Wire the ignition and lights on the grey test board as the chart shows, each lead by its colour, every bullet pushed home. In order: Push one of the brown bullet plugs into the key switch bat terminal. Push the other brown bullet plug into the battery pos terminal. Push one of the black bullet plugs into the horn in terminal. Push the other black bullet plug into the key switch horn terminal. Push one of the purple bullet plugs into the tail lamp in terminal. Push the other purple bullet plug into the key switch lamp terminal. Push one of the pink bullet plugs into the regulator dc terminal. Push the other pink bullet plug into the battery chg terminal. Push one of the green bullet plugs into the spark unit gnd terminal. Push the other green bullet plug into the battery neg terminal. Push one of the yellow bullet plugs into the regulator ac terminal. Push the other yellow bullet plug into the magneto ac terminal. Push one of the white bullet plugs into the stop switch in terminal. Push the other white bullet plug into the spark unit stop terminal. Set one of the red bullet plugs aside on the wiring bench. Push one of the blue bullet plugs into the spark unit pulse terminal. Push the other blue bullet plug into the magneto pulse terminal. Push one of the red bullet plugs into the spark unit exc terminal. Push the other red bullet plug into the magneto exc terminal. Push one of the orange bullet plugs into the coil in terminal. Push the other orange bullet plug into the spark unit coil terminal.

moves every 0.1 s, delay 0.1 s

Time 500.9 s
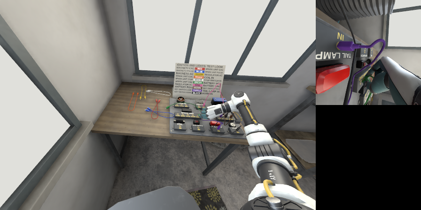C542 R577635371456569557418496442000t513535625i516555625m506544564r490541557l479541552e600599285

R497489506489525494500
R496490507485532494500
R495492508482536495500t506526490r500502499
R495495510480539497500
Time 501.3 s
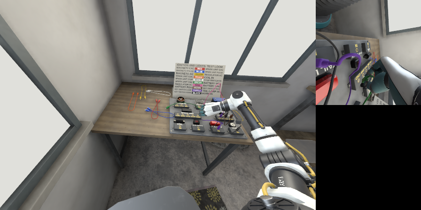C542 R577632372479580557405496470000t511535624i518555625m506545562r490542556l478541551e606597278

R496498511479541499500
R498499511480542502500
R499500510480542504500t508525490
R500500510480542507500
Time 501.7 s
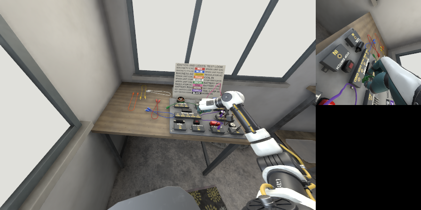C542 R576630374506593536403497524000t511536624i518555625m506545562r490543556l478541551e604601278

R501500510481542510500
R502501509483542513500t509525490
R502501508486540514500
R502501507489536514500
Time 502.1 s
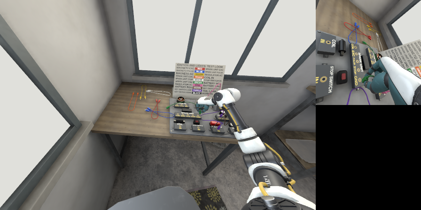C542 R576630375505600507432499573000t511535624i518555625m506545562r490543556l478541551e597606282

R503501506492530512500
R502502505495521509500
R501502504497512506500t509526489
R500501503499505502500
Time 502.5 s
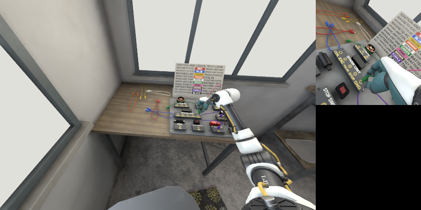C542 R576630377489599496467500595000t512535624i518555625m506545562r490543556l478541551e596607282

R501501502
R501501502500500500500t510525489
hold
hold
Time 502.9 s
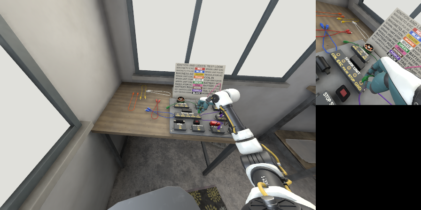C542 R576630377487599496472500596000t513535624i518555625m506545562r490543556l478541551e596608282

R501503502
R502506502
R502509503
R502510503
